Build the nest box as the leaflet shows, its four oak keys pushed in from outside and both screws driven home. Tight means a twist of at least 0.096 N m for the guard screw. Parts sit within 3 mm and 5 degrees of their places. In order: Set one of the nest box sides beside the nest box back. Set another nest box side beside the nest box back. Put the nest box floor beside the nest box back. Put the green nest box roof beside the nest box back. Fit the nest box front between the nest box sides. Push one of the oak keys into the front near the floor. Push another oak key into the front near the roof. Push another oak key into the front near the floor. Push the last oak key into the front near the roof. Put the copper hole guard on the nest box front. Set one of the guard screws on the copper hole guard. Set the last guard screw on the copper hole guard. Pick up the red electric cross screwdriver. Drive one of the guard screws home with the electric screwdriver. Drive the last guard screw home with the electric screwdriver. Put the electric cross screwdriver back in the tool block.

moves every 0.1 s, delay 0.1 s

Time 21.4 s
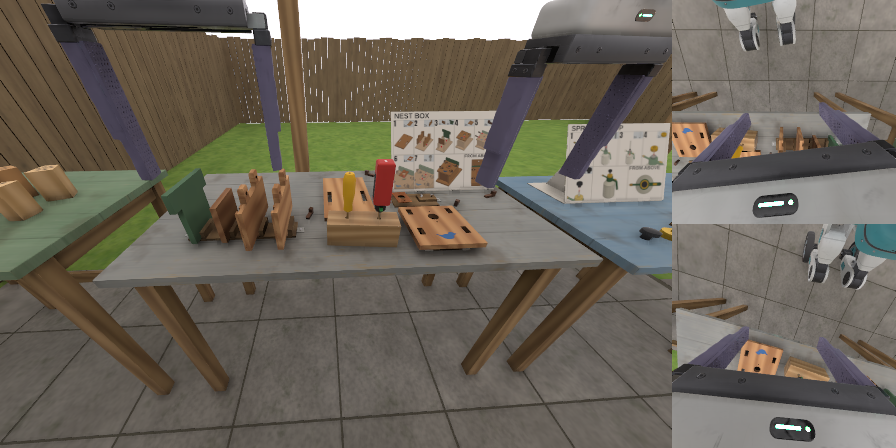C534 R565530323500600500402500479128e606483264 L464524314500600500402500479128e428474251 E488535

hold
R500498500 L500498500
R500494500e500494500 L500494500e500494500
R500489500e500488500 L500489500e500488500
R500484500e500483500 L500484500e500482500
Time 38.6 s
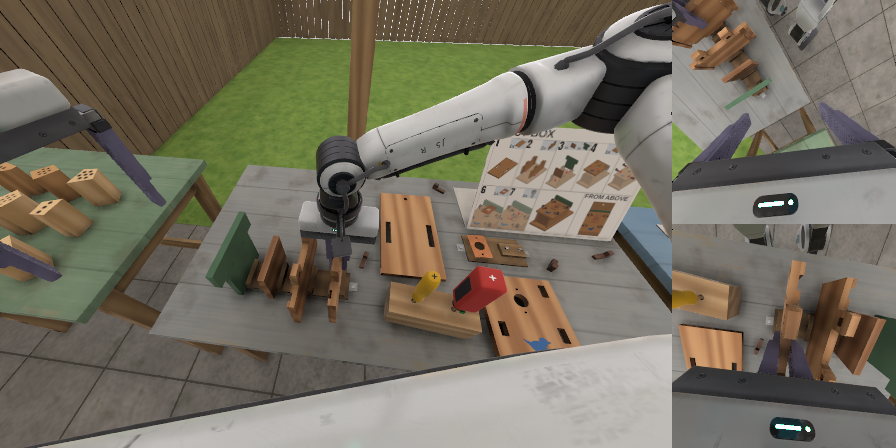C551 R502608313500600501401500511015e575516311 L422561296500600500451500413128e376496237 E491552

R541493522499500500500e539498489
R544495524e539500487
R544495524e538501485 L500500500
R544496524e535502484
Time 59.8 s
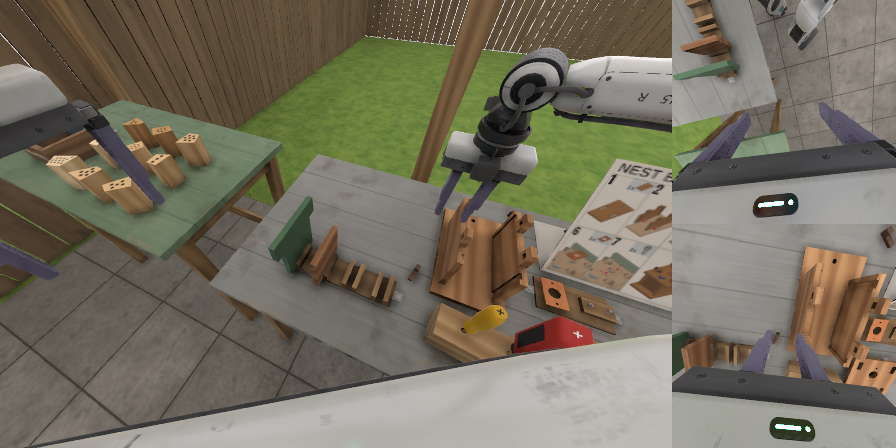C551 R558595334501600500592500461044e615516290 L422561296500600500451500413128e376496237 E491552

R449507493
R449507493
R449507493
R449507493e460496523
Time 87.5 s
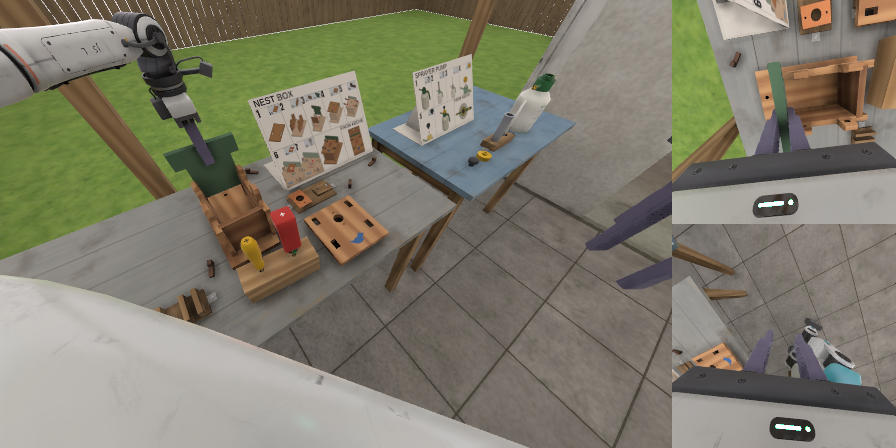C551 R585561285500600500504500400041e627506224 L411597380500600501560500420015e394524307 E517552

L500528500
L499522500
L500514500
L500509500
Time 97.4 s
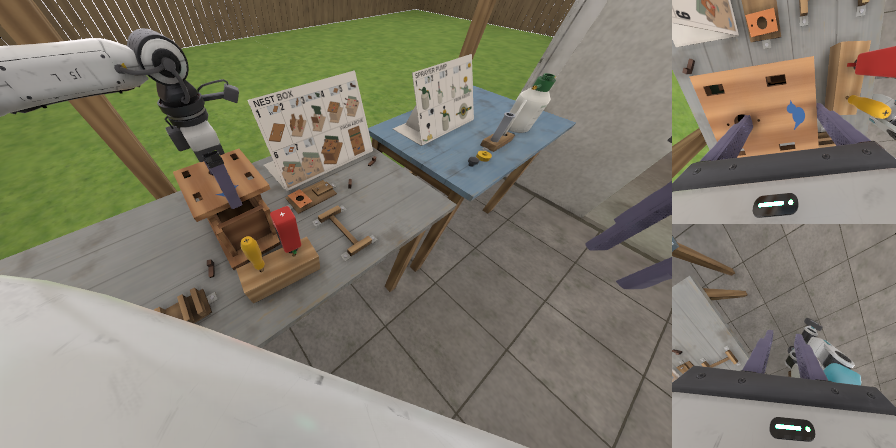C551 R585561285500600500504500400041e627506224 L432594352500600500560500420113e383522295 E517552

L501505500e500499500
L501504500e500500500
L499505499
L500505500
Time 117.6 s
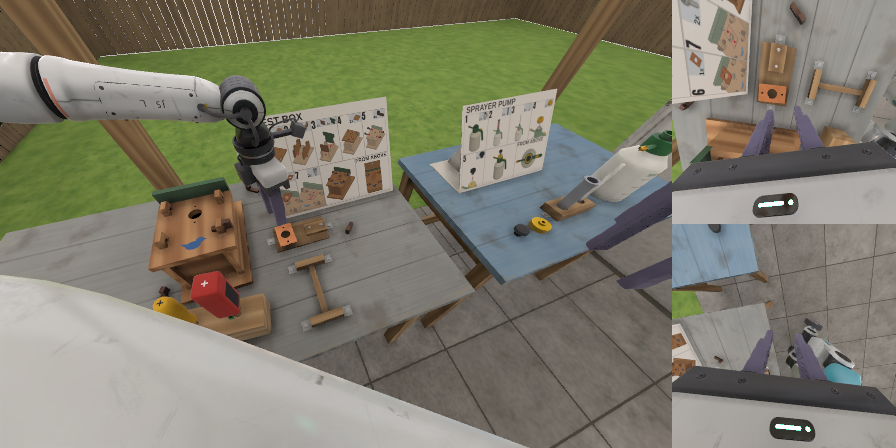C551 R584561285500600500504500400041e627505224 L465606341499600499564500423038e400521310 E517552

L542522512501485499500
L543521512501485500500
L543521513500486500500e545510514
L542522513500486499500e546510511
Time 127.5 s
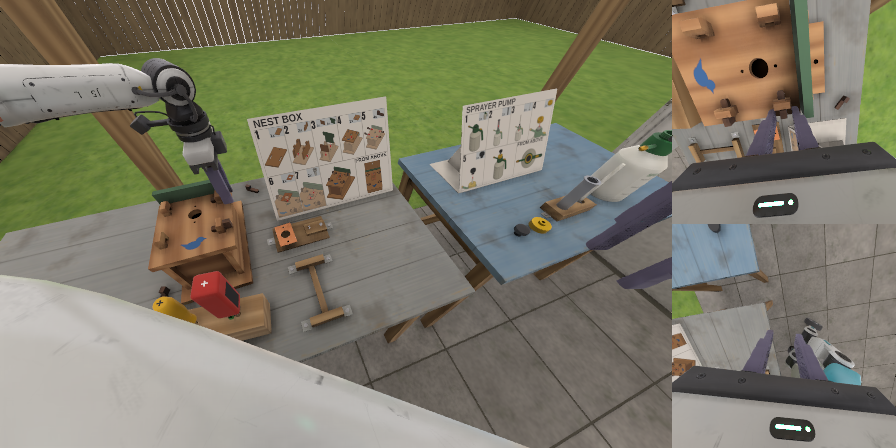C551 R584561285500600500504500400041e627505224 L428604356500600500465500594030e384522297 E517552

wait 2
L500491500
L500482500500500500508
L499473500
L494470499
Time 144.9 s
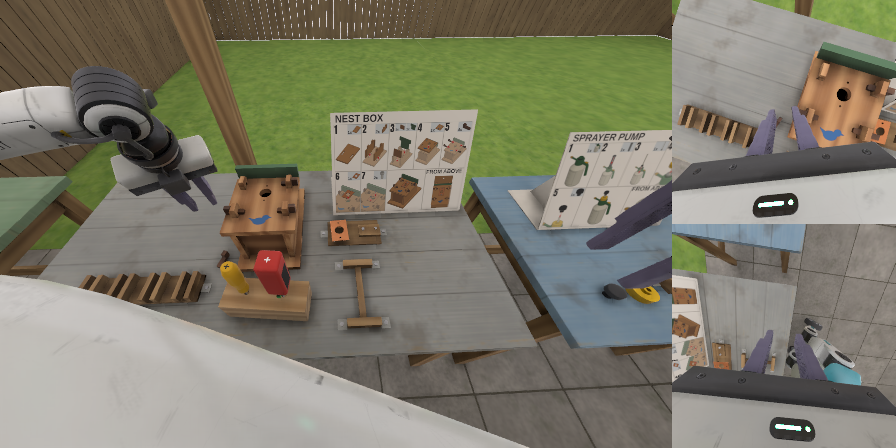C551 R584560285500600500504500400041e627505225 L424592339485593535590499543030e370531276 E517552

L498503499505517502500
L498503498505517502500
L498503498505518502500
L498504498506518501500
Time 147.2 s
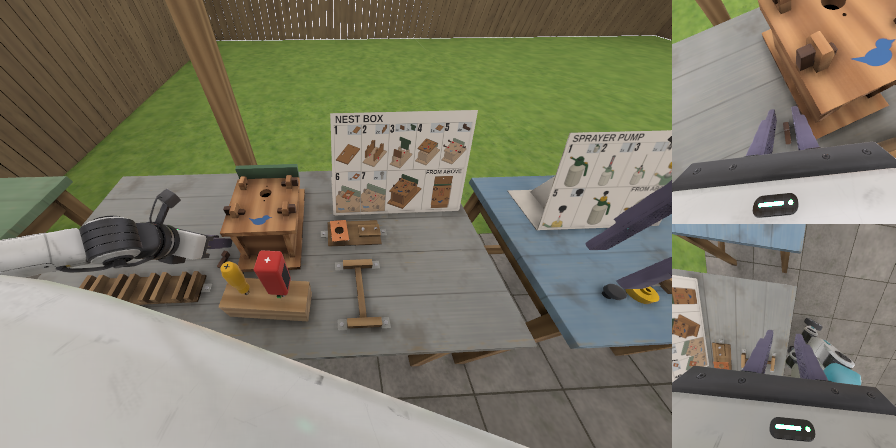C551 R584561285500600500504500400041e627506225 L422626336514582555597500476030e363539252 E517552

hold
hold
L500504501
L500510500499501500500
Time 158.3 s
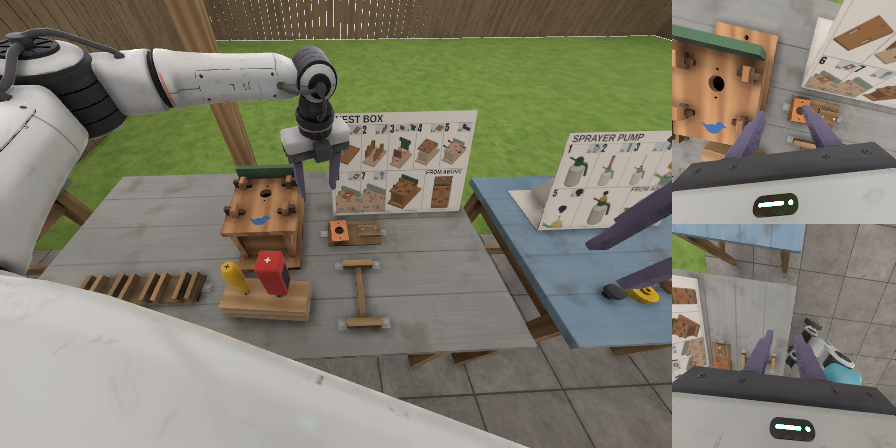C551 R584561285500600500504500400041e627506225 L490602356497600509594500534070e424527320 E517552

L521544495495513499500
L519547495496512499500
L517545495496510499500
L513535496497508499500
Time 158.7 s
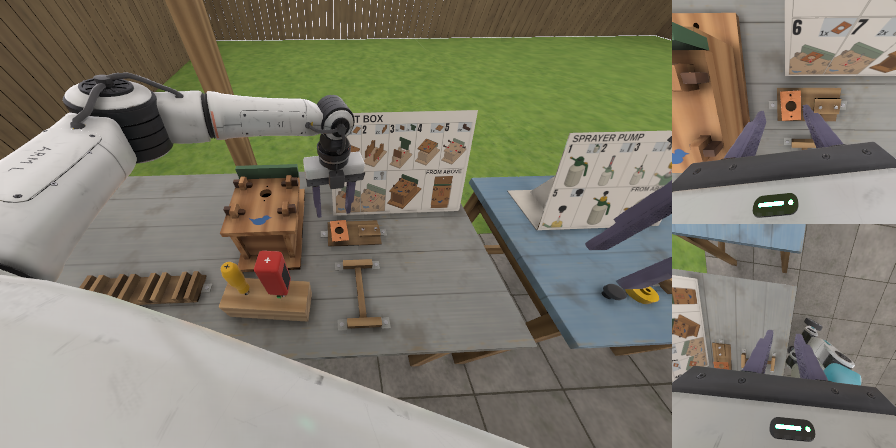C551 R584561285500600500504500400041e627506225 L499621354499600501599501516070e433538322 E517552

L509524498499506499500
L505512499500503499500
hold
hold
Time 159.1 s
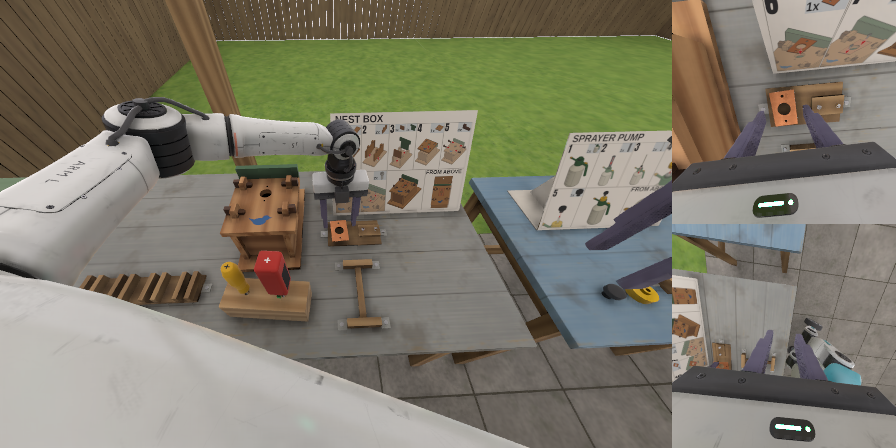C551 R584561285500600500504500400041e627506225 L501628353500600500599500511070e436542322 E517552

hold
L500508500
L500516500500499500500
L499519500
L500516500
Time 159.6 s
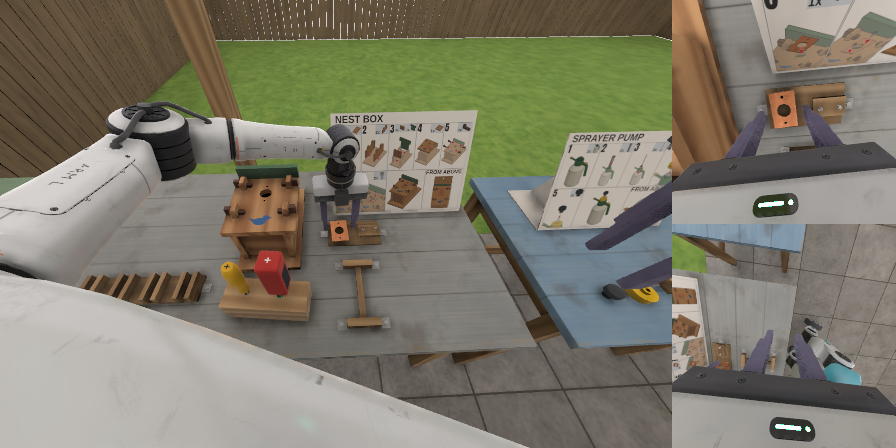C551 R584561285500600500504500400041e627506225 L501632353500600500599500512070e436545322 E517552

L500509500
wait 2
L500500500500500500460
L500500500500500500460
L500500500500500500460
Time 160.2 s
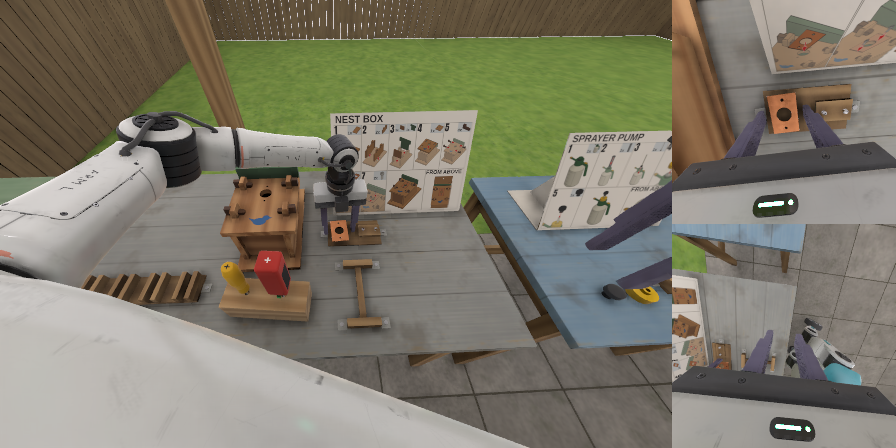C551 R584561285500600500504500400041e627506225 L501636353500600500599500512070e437546321 E517552

hold
L500500500500500500460
L500500500500500500460
L500500500500500500490
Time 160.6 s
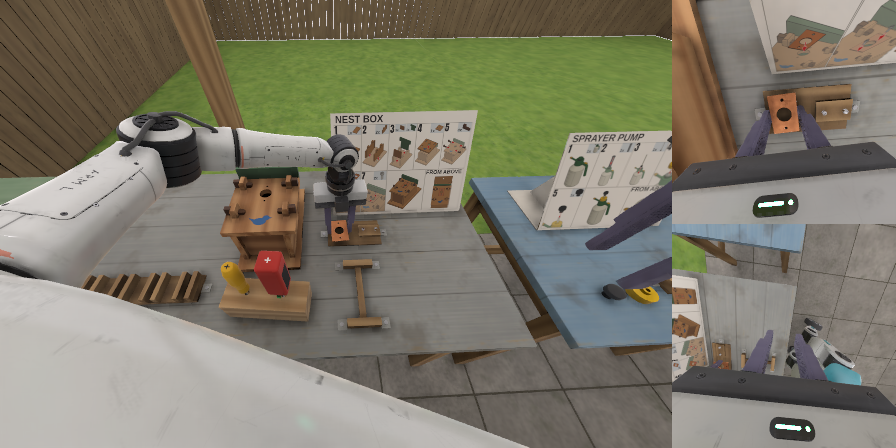C551 R584561285500600500504500400041e627506225 L501636353500600500599500512049e437546321 E517552

L500500500500500500490
L500500500500500500490
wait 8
L499491500
L496480500500501500500
L489466502
L482457503
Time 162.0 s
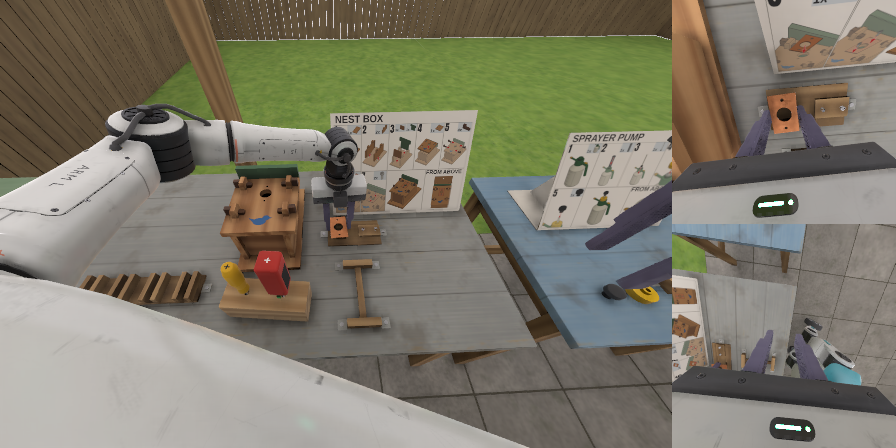C551 R584561285500600500504500400041e627506224 L499627354500600500599500511049e433542322 E517552

L479452503
L478452503499501500500
L477452504
L475454504
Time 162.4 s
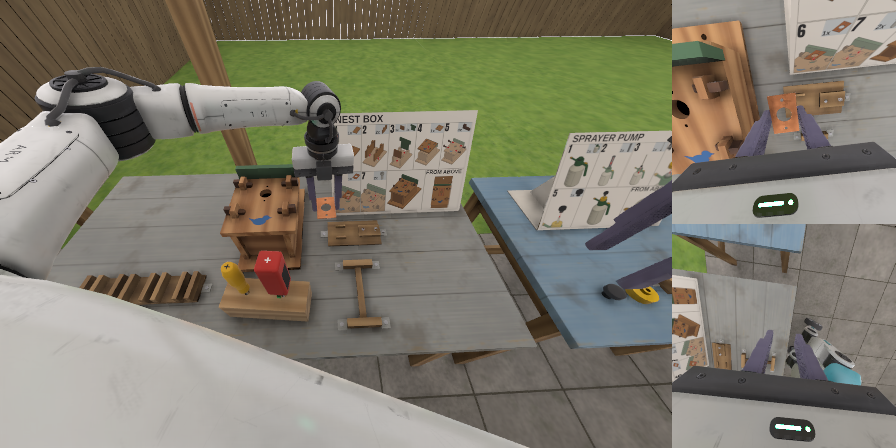C551 R584561285500600500504500400041e627506225 L491609355501600500599499510049e425534321 E517552

L468462505500501500500e475479492
L460472507500502500500
L453486508
L449497508499501501500
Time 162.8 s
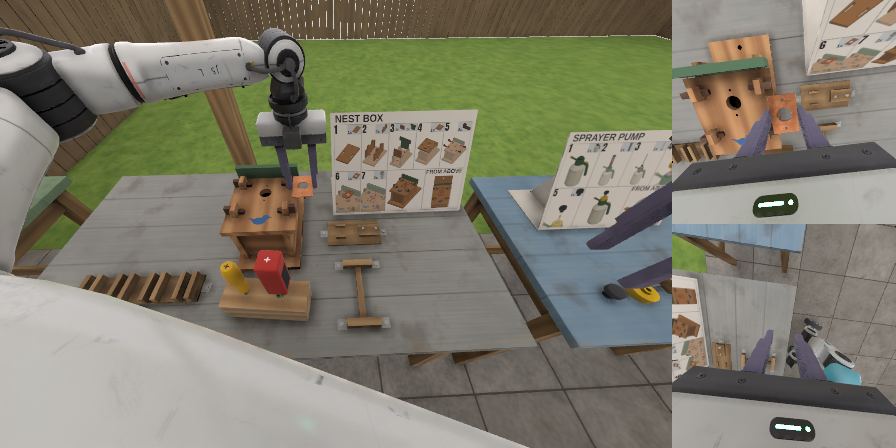C551 R584560285500600500504500400041e627505225 L473593358501600500600499508049e409525316 E517552

L448506508500502501500
L453512508
L467517506
L481517503
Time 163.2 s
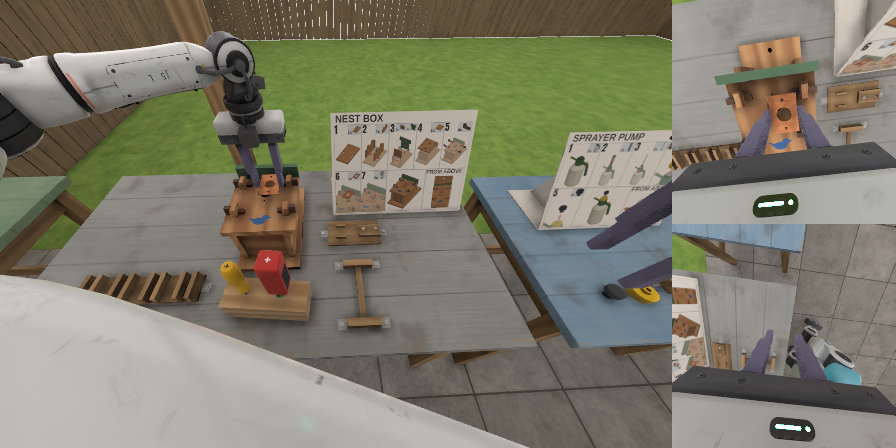C551 R585560285500600500504500400041e627506225 L453598361501600500600499506049e398528310 E517552

L492510501500501501500
hold
L500500500500500500500
hold
L501501501
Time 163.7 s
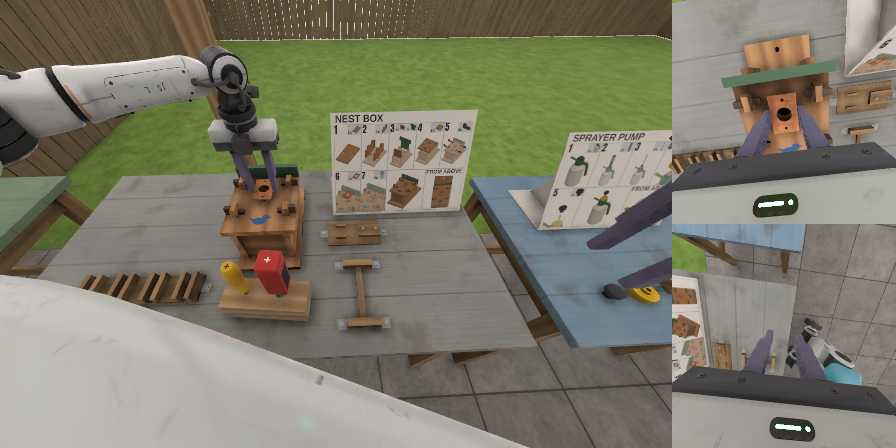C551 R584560285500600500504500400041e627505225 L451601361500600500600500506049e397529309 E517552

L501504501
L501508501
L500508500500499500500
L500505500
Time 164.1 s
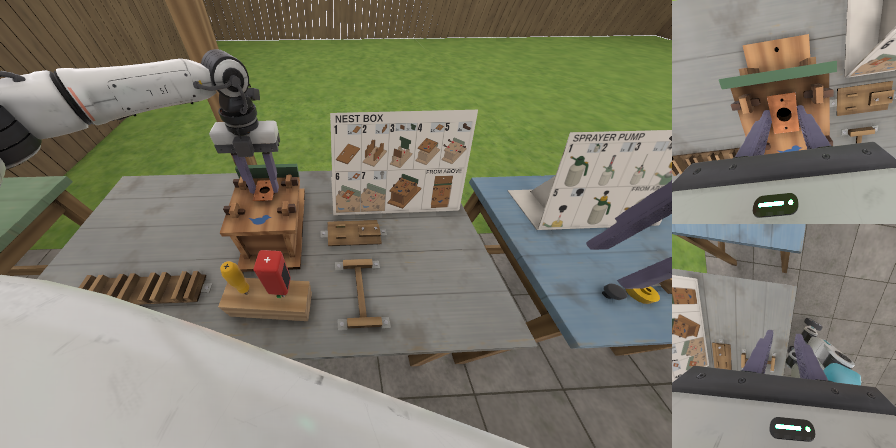C551 R584560285500600500504500400041e627505225 L451603361500600500600500506049e397530309 E517552

L500502500
hold
hold
L500500500500500500513
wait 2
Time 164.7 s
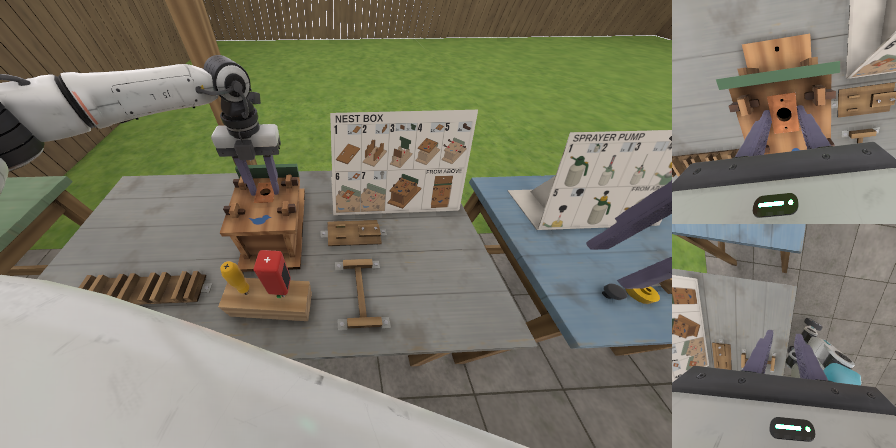C551 R584560285500600500504500400041e627505225 L451604361500600500600500507049e397531309 E517552

hold
hold
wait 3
L500490500
L501480500500500500464
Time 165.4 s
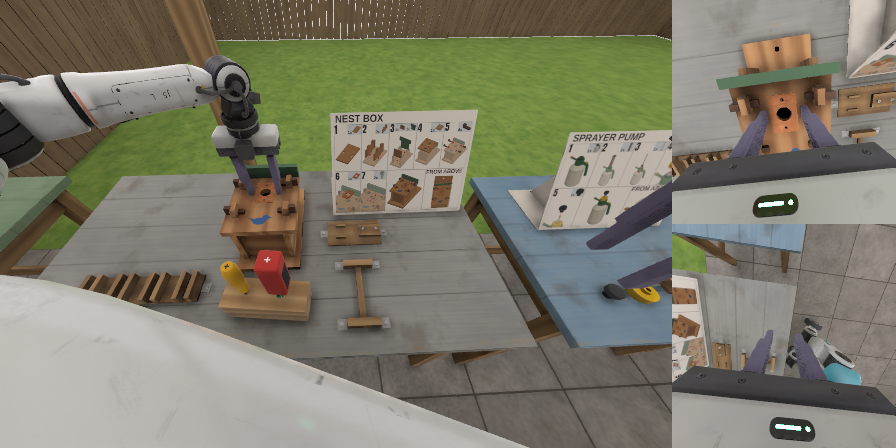C551 R584560285500600500504500400041e627505225 L451604361500600500600500507062e397530309 E517552

L509474499
L520475497
L535487496
L547501495e530496516
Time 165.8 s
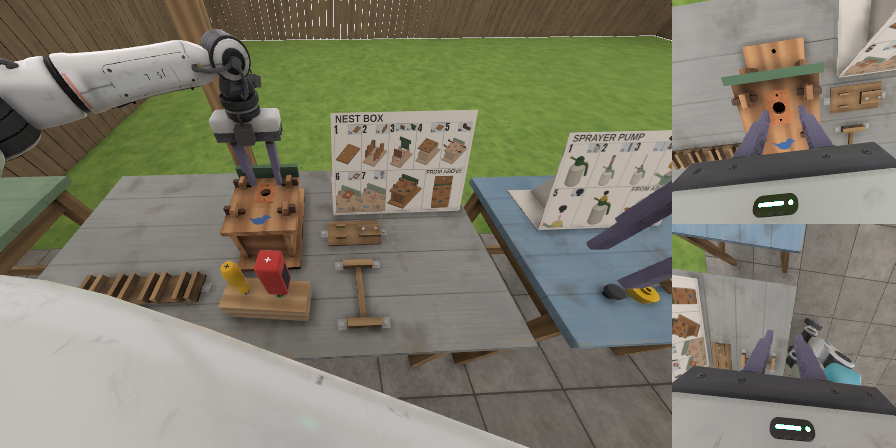C551 R584560285500600500504500400041e627505225 L457593361500600500600500507032e402527312 E517552

L552510494e534498516
L552511494500501500500
L551513494
L550516494
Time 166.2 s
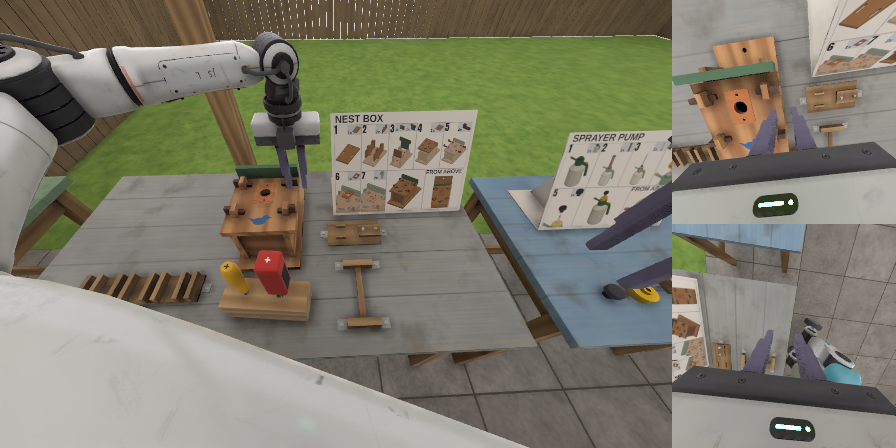C551 R584561285500600500504500400041e627505225 L480597358500600500600500506026e419527319 E517552

L546525494
L542532495
L539536496
L538537496
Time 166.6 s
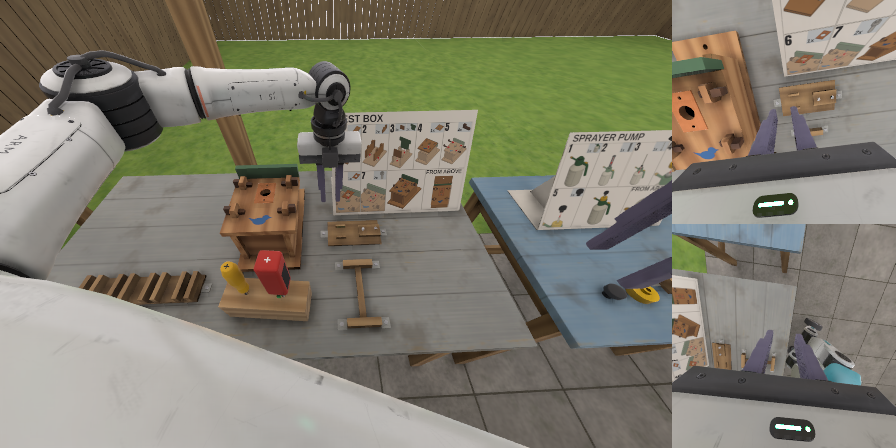C551 R584561285500600500504500400041e627505225 L497607356500600500600500506026e431532322 E517552

L538537496
L537535496
L529528497501501499500
L520519498
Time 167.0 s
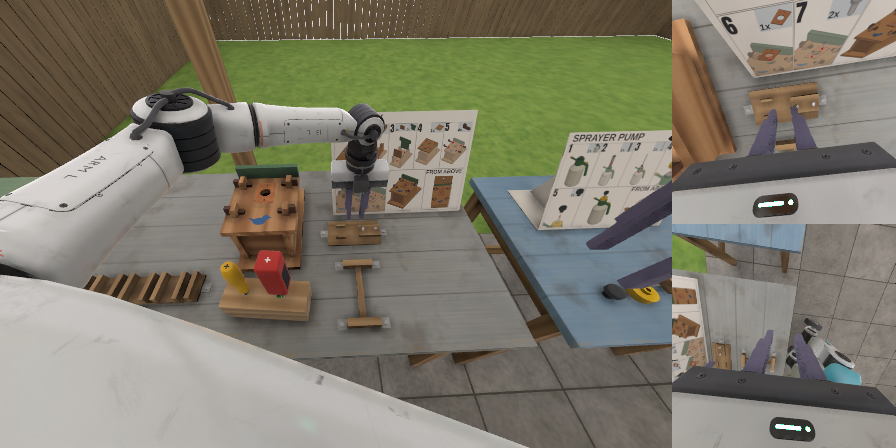C551 R584561285500600500504500400041e627505225 L516625354500600499600500506026e451542321 E517552

L510509499
hold
L500500501
L500500501500500500500
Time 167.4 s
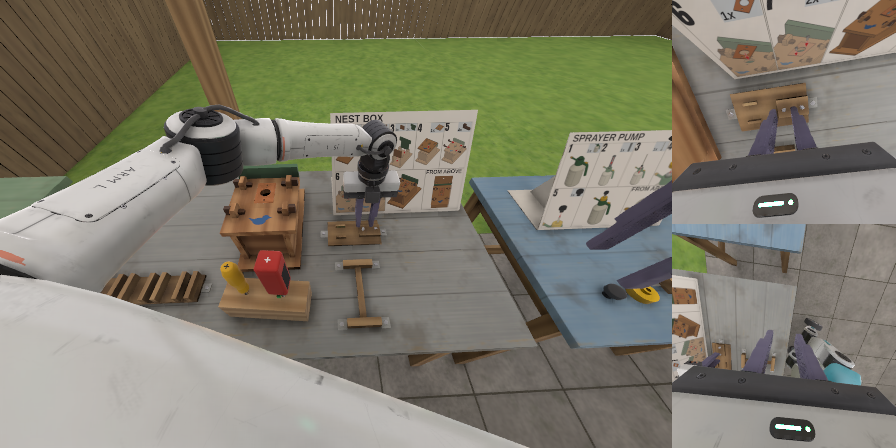C551 R584561285500600500504500400041e627505225 L519628354500600500600500505026e454544321 E517552

hold
hold
L500506500
L500512500
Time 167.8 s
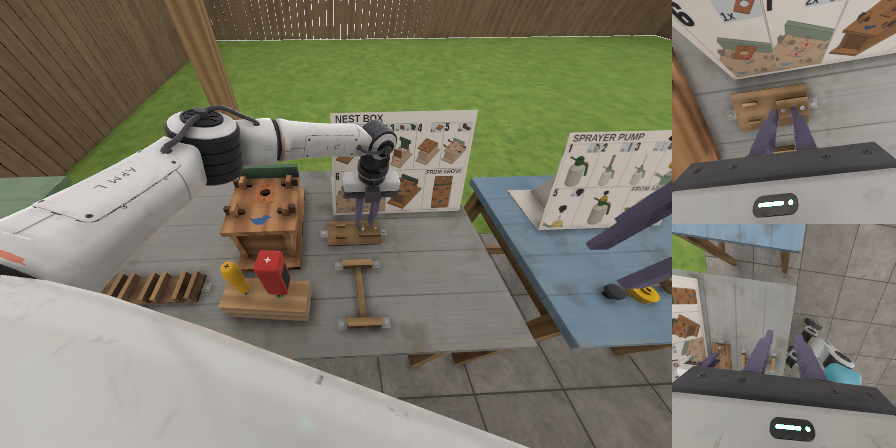C551 R584561285500600500504500400041e627505225 L520628354500600500600500505026e454544321 E517552

L500515500
L500513500
L500508499
L500502500500499500500
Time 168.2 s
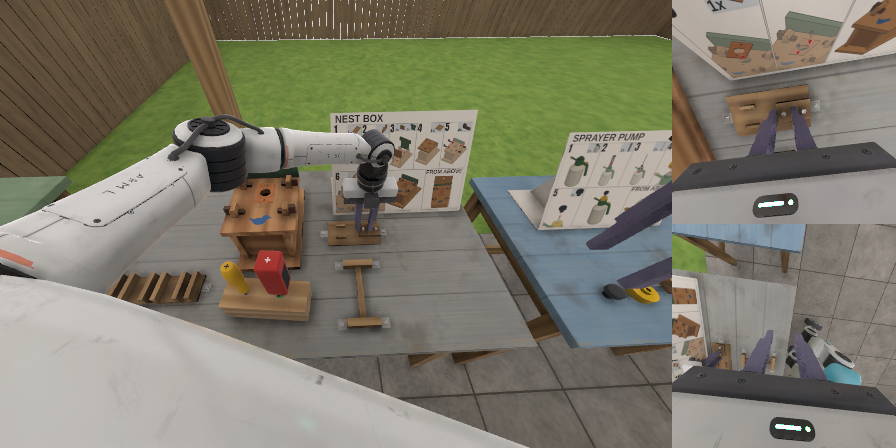C551 R584561285500600500504500400041e627505225 L519634354500600500600500505026e455547320 E517552

L500500500
L500500500500500500474
hold
hold
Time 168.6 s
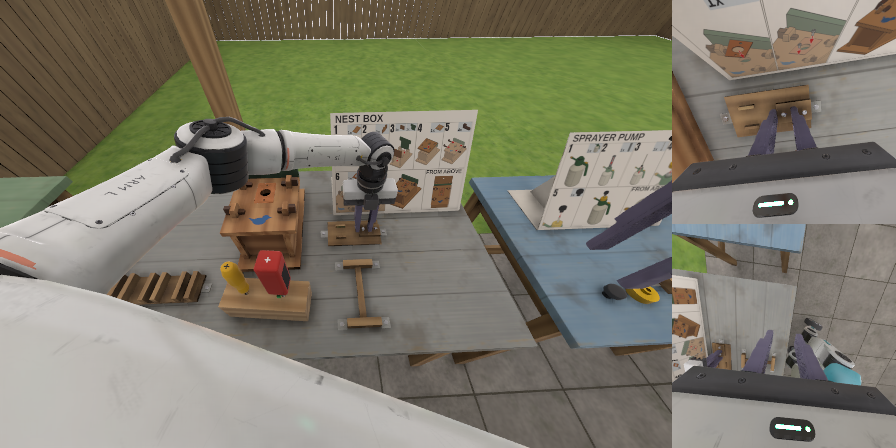C551 R584561285500600500504500400041e627505225 L519635354500600500600500506026e455547320 E517552

hold
hold
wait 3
L500492500
L499483500
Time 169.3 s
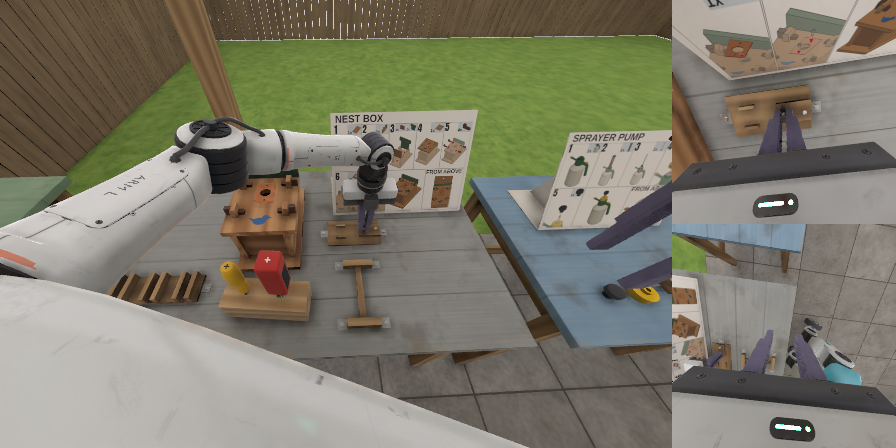C551 R584561285500600500504500400041e627505225 L519635354500600500600500505008e455547320 E517552

L491475500
L481472500
L470470501
L462471500
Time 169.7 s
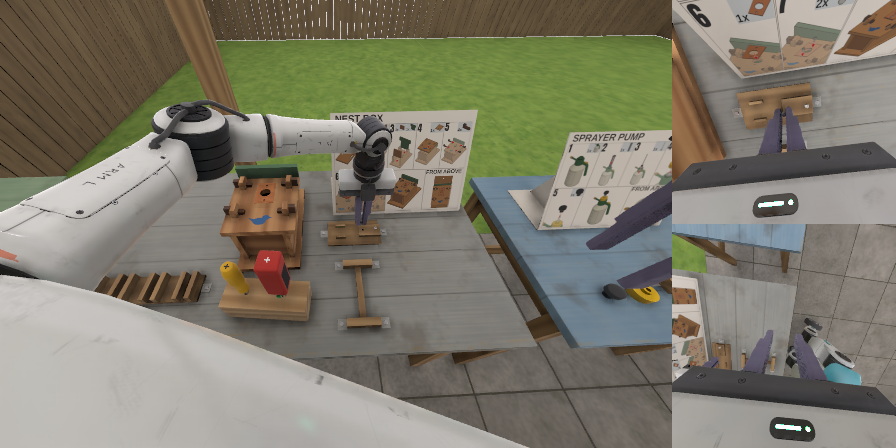C551 R584561285500600500504500400041e627506225 L514623354500600500600500505008e445540322 E517552

L459471500
L459470500e460480498
L459470500
L459471501
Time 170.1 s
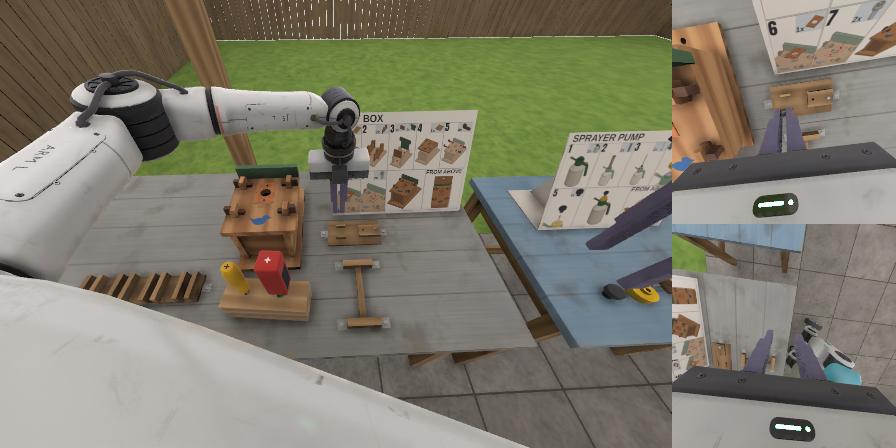C551 R584561285500600500504500400041e627506224 L496611354501600501600499505008e426532321 E517552

L458473500
L457474501
L454482501
L452492500
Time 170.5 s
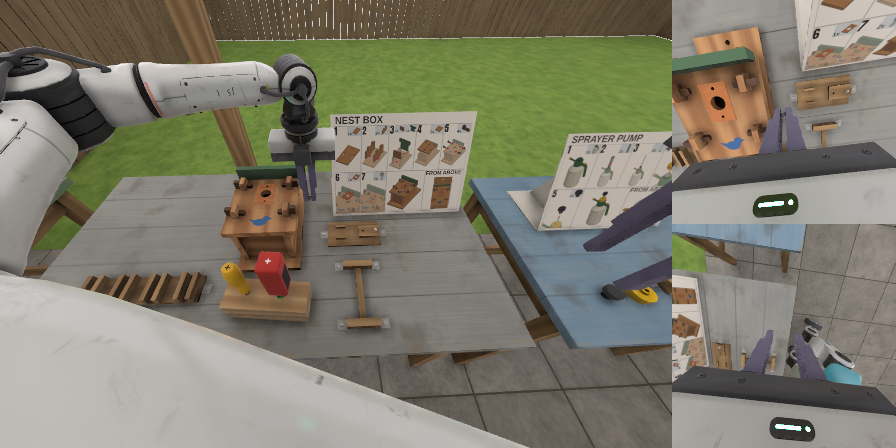C551 R584562285500600500504500400041e627506224 L480600354501600500600499505008e414529318 E517552

L451498500
L452500501
L462501501
L474503500500499501500
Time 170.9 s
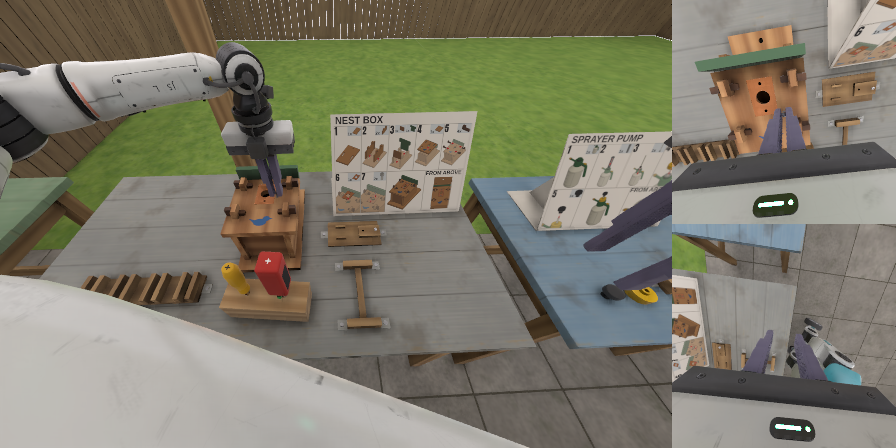C551 R584562285500600500504500400041e627506224 L459598354501600500600499505008e398529309 E517552

L487503500
hold
hold
hold
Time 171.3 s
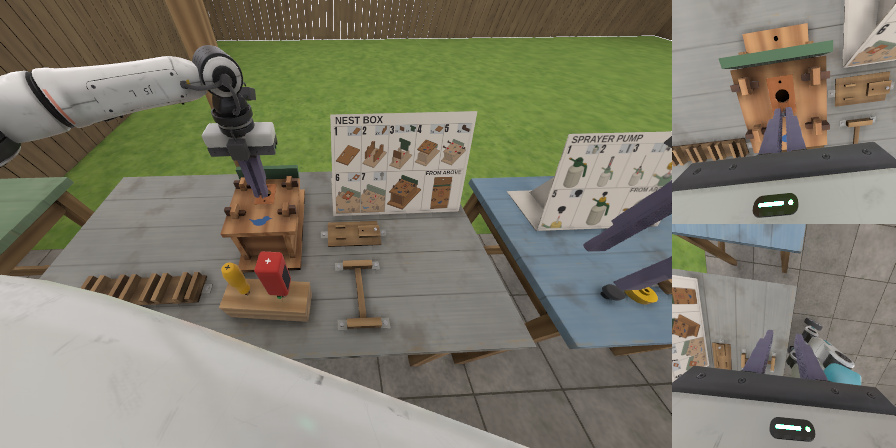C551 R584562285500600500504500400041e627506225 L452599354500600500600500506008e394530307 E517552

L500503500499500500500
L500507500
L500508500
L500506500
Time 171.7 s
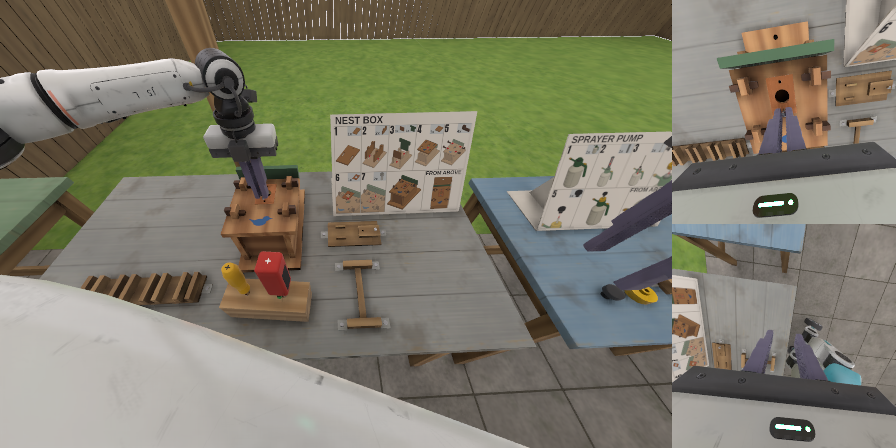C551 R584562285500600500504500400041e627506225 L452601354500600499600500506008e394530307 E517552

L500504500
hold
L500501500500501500500
hold
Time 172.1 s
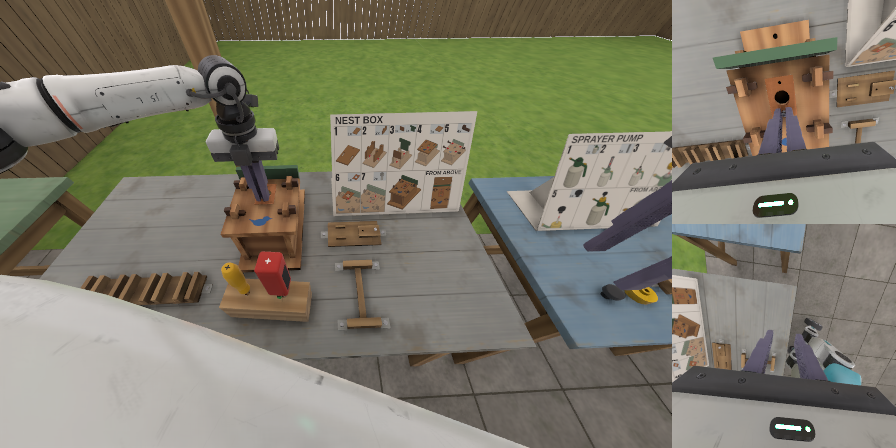C551 R584562285500600500504500400041e627506225 L452602354500600499600500506008e394531307 E517552

L500501500500500500500
hold
L500501500500500500514
hold
hold
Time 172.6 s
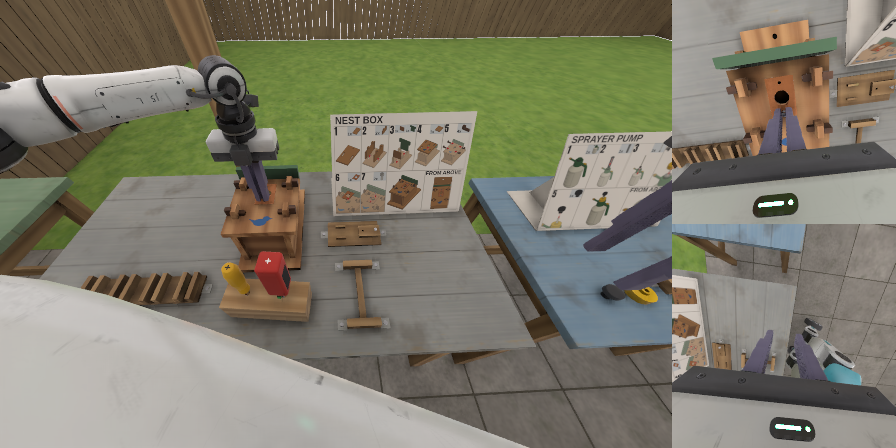C551 R584562285500600500504500400041e627506225 L452603354500600499600500505020e394531307 E517552

hold
hold
hold
L500490500
L504482500500500500504
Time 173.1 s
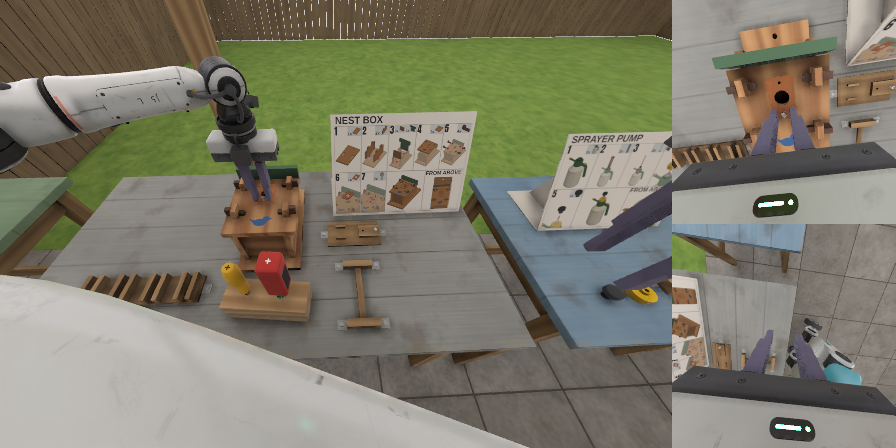C551 R584562285500600500504500400041e627506224 L452602354500600499600500505022e394531307 E517552

L520483500e513489508
L538490500
L550495500
L553500500
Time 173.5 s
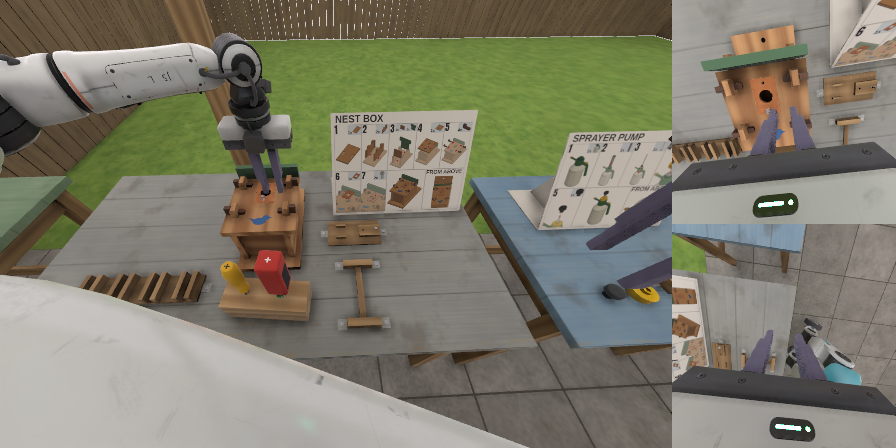C551 R585561285500600500503500400041e627506225 L463595354500600499600500505026e400526310 E517552

L552509500
L550518500
L548524500501500499500
L546527500
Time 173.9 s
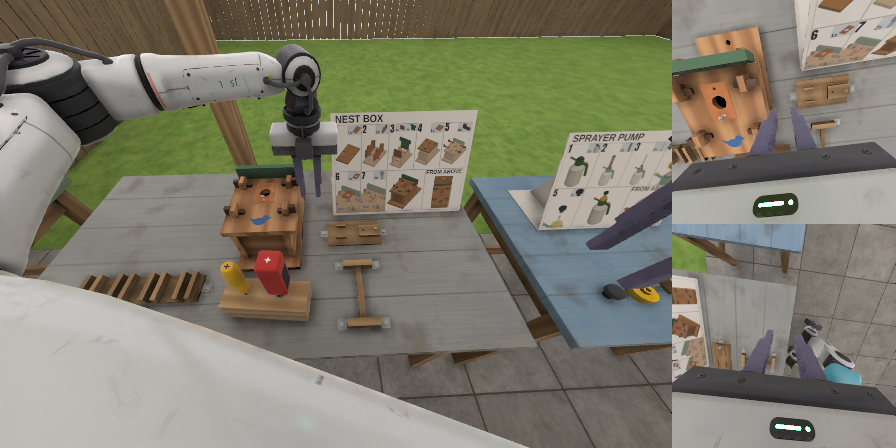C551 R584561285500600500504500400041e627505225 L488602354500600499600500506026e422529320 E517552

L545529500
L545530500
L545529500
L545529500
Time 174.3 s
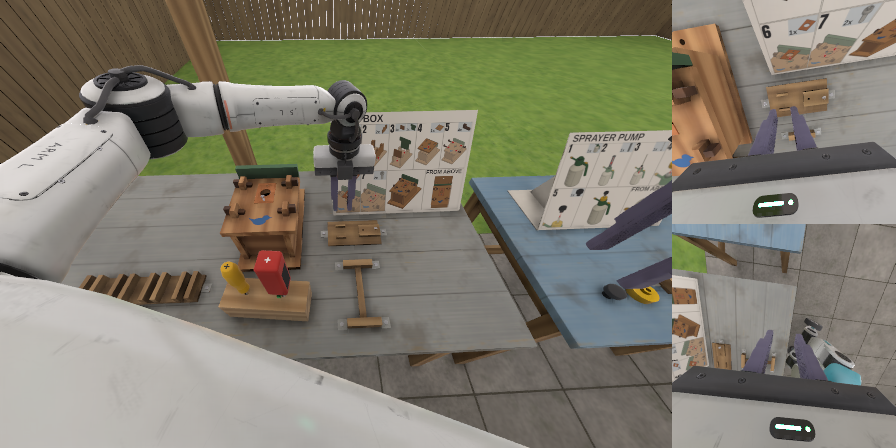C551 R584561285500600500504500400041e627505225 L508615354500600499600500506026e441536322 E517552

L545529500
L543527500
L535522500
L524515500
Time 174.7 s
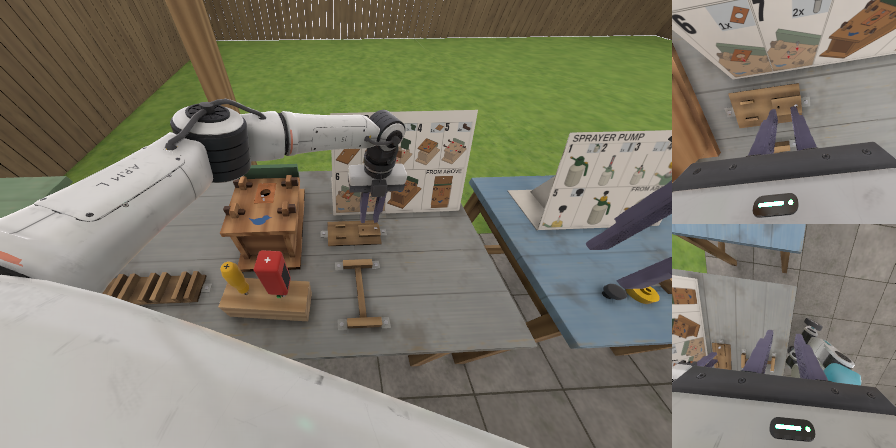C551 R584561285500600500504500400041e627505225 L526626354500600499600500505026e462544319 E517552

L512507501
hold
hold
hold
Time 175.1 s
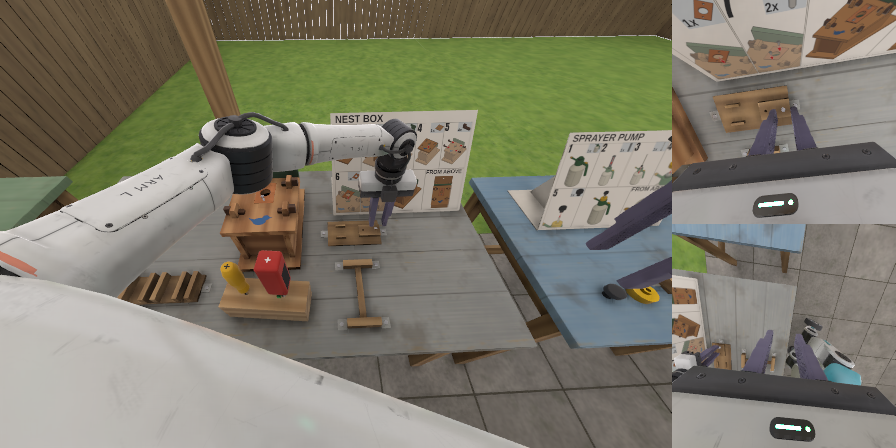C551 R584561285500600500504500400041e627506225 L529628354500600500600500505026e466545317 E517552

L500507501501500500500
L499513501
L499516500
L500514500
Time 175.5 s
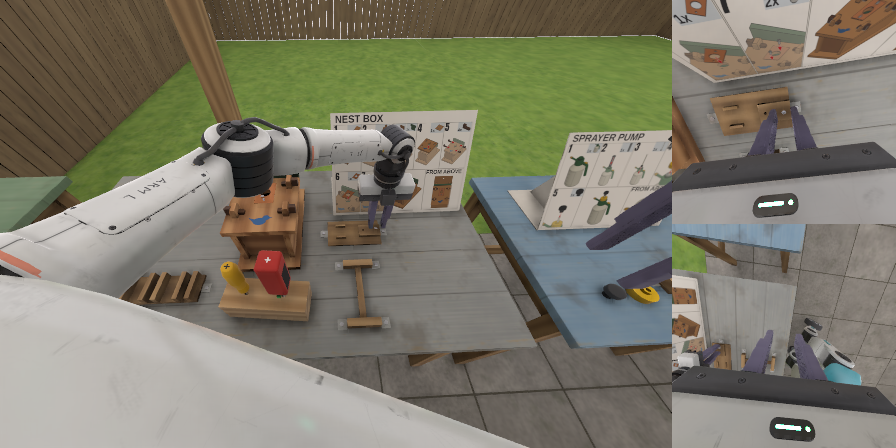C551 R584561285500600500504500400041e627506225 L529632355500600500600500505026e466546317 E517552

L500508500
hold
L500500500
L500500500500500500474
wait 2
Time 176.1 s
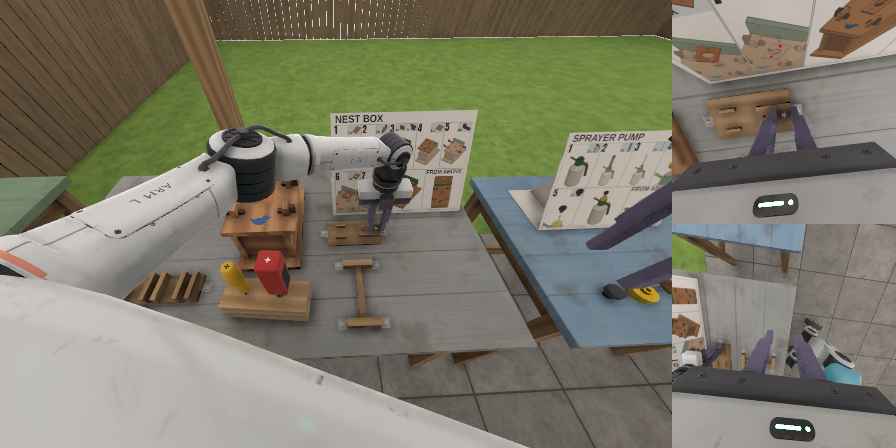C551 R584561285500600500504500400041e627506225 L529635355500600500600500505026e467548316 E517552

hold
hold
hold
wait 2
L501492500
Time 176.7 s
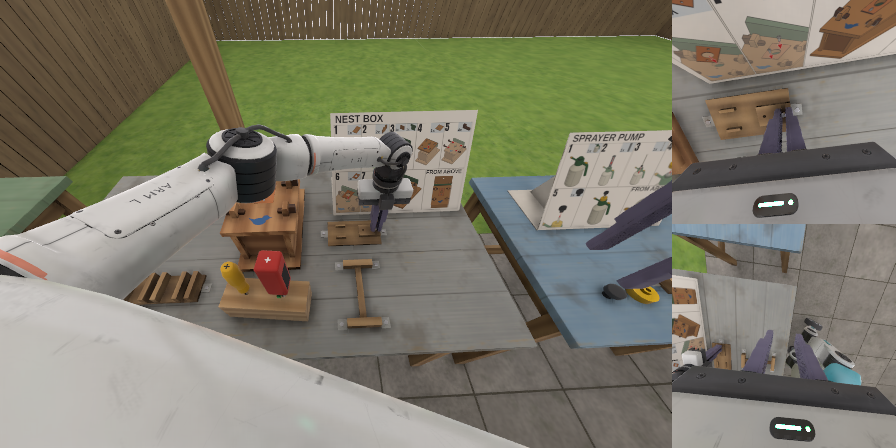C551 R584561285500600500504500400041e627506225 L529635355500600500600500505008e467548316 E517552

L499483500
L490476502
L479473504
L467473506
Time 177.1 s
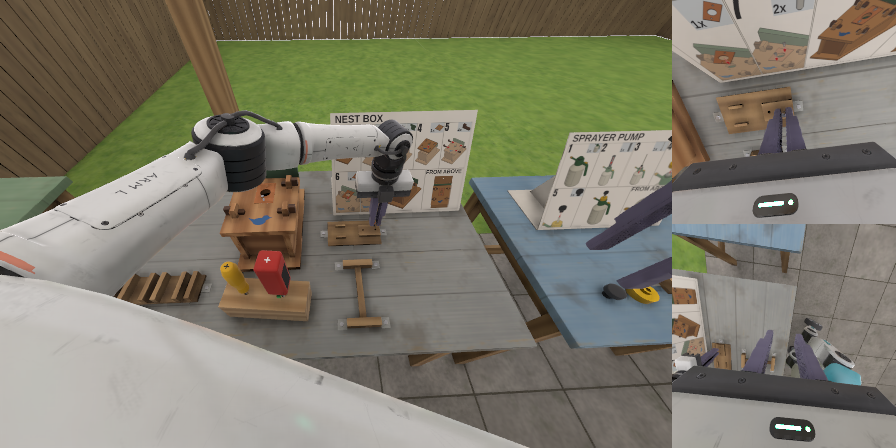C551 R584561285500600500504500400041e627506225 L525625355500600501600500505008e460543320 E517552

L459474507
L456474508
L456475508
L457475508e461483501
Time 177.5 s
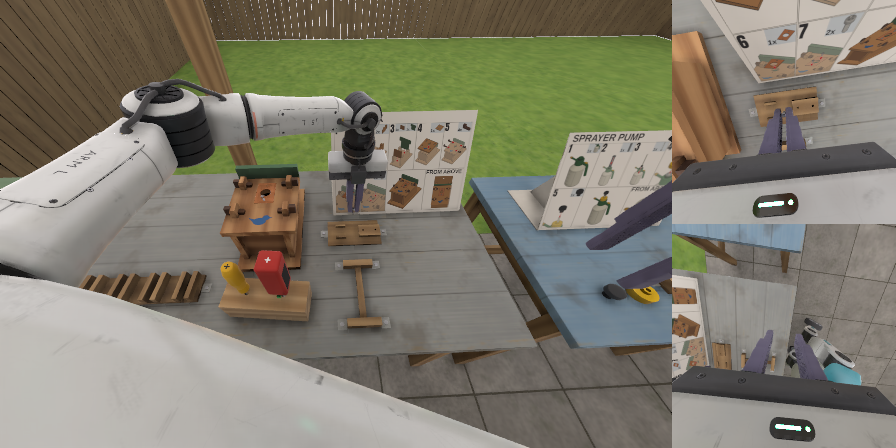C551 R584561285500600500504500400041e627506224 L509615358501600501600499505008e445537322 E517552

L456475508e463482498
L456475508
L456475508
L457475508
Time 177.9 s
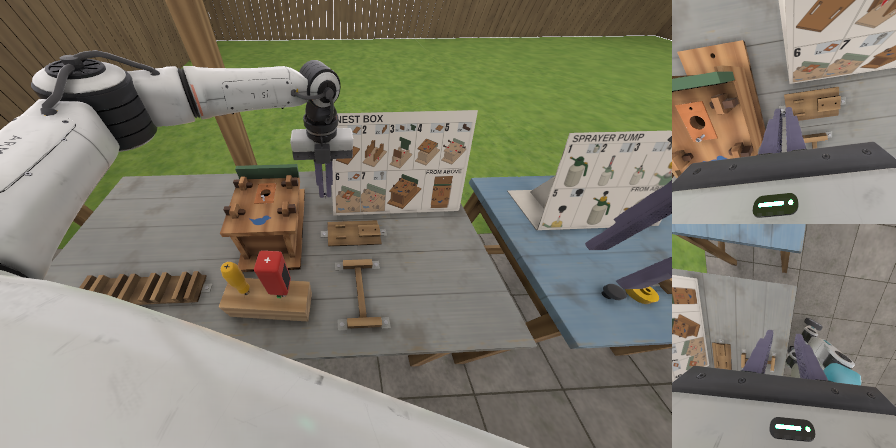C551 R584561285500600500504500400041e627506224 L487603362501600501600499505008e424529321 E517552

L456475508
L455477508
L454482508
L454497508
